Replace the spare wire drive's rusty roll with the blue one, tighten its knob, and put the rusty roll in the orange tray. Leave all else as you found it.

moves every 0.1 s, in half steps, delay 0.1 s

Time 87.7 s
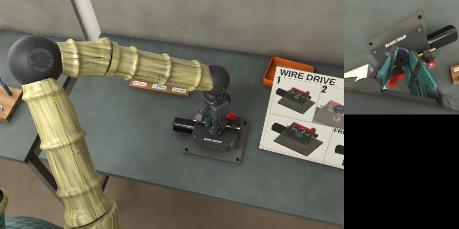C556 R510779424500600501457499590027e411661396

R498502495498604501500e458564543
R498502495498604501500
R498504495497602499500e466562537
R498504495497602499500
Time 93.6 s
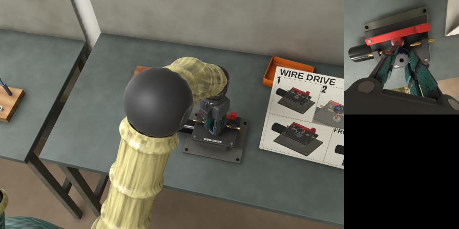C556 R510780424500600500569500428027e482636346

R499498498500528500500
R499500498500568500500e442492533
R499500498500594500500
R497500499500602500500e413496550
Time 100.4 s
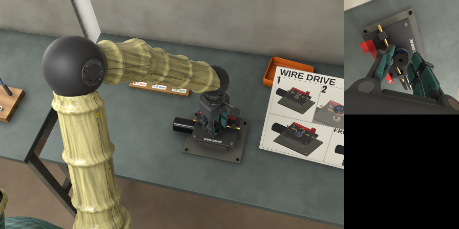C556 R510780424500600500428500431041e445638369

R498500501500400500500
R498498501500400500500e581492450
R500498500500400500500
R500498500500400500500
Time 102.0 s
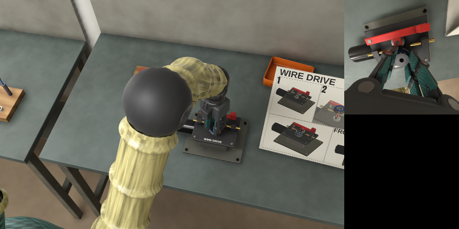C556 R510781424500600500570500428027e482636347

R499500498500590500500
R497500499500604500500
R499500498499606498500e405500558
R499500498497606499500
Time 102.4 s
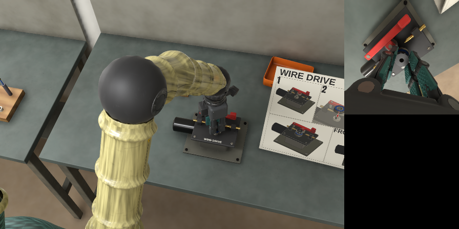C556 R510780424499600501519501402027e470634354

R499500498497606499500e405512561
R499500498497606499500
R499500498497606499500e404524565
R498500496497606499500
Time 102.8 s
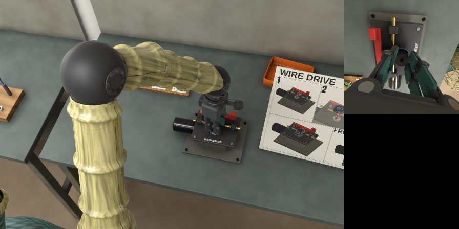C556 R510780424499600501443500418027e451636365

R498500496497606499500e407538566
R498500496497604499500
R498500496496606500500e412550568
R498500496496606500500
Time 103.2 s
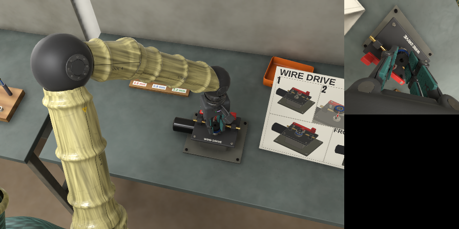C556 R510780424499600502401500484027e433643378

R498500496497606499500e421558564
R498500496497606499500
R498500496497606499500e433564556
R498500495497606499500
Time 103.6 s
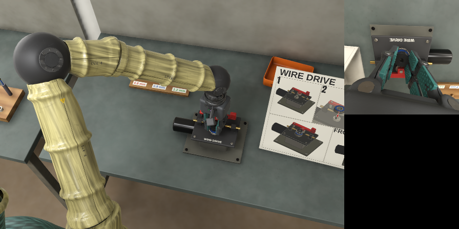C556 R510780424499600501420499560027e417654391

R498500495497598499500e444564547
R498500495497578499500
R498500496497562499500
R498500495497556499500
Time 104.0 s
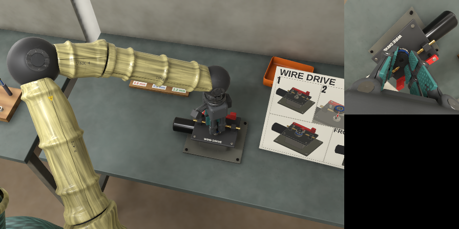C556 R510780424500600501477498597027e407666400

R498500495497554499500e476538524
R498500495497554499500e485524516
R498500496497554499500e499502503
R498500496498556501500
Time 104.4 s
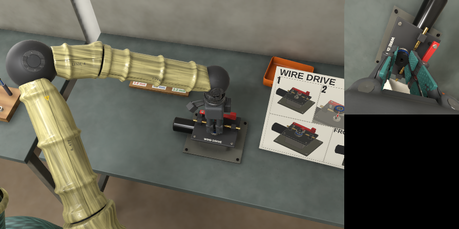C556 R510780424500600501517499599027e403671403

R498500496498554501500
R498500496498540501500e494510505
R498500495500528500500e503496497
R499498498500494500500e498502501
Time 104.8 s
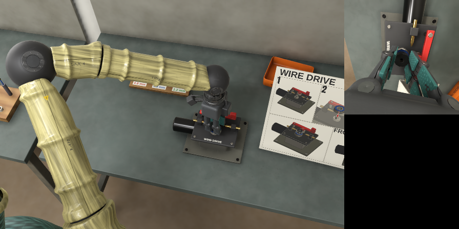C556 R510780424500600500548500588027e402673404

hold
hold
hold
hold
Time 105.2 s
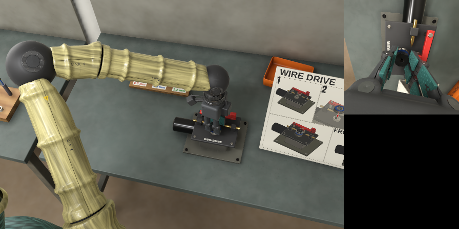C556 R510780424500600500546499589027e402673404

R499498498500500500540
R499498498500500500540
R499498498500500500540
R500500500500500500532
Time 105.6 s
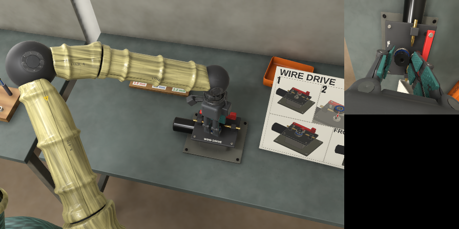C556 R510780424500600501546499589053e402673404

R500500500
hold
hold
Re514478487
Re525458473
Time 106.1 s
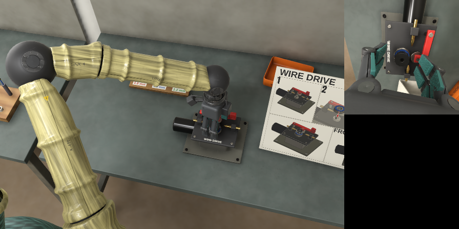C556 R510780424500600501546499589073e402673404

Re530454469
Re533456470
Re533458470
Re533460470
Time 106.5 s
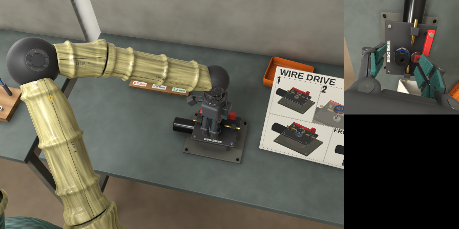C556 R510780424500600500546500589073e408664398

R500486500e531458462
R499462498e513462461
R495438489e489470461
R489420472e471468450
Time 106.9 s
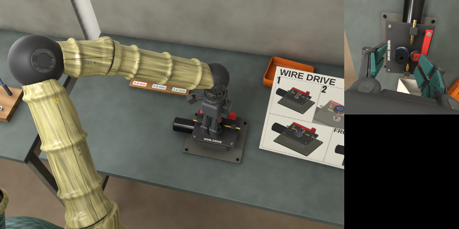C556 R510777424500600500546500589073e414655391

R485420452e482450422
R483432438e498438402
R485452437e505444408
R488470453e504462432
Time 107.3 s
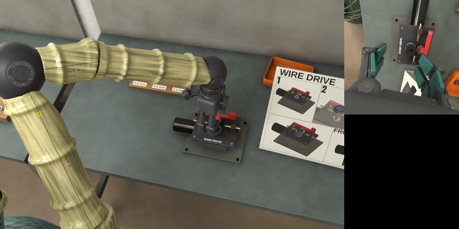C556 R507761414500600501546499589073e410644374

R489484472e504476456
R495492489e503490481
R498498496e501498497
Re501502502
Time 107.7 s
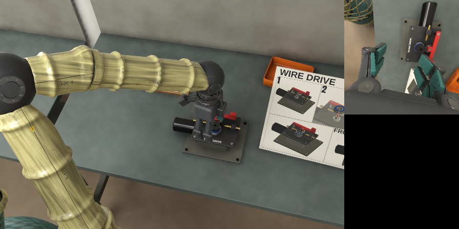C556 R505756407500600501546499589073e411638363

hold
hold
hold
hold
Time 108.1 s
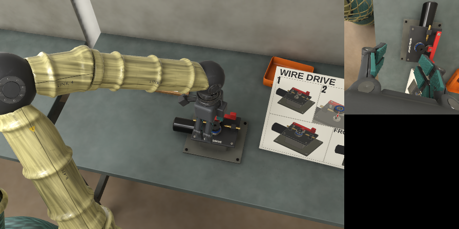C556 R505756407500600500546500589073e411638363

R500500500
hold
hold
hold
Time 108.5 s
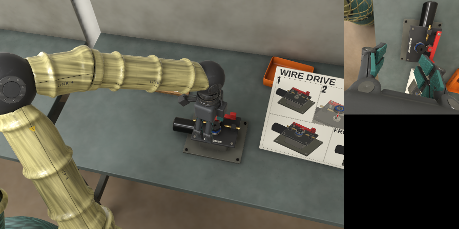C556 R505756407500600500546500589073e411638364

hold
hold
hold
hold
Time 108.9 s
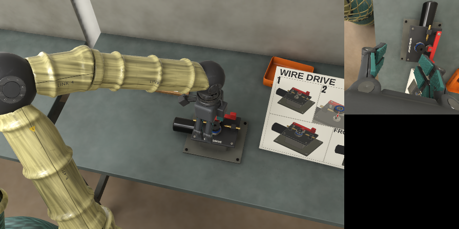C556 R505756407500600500546500589073e411638364

done
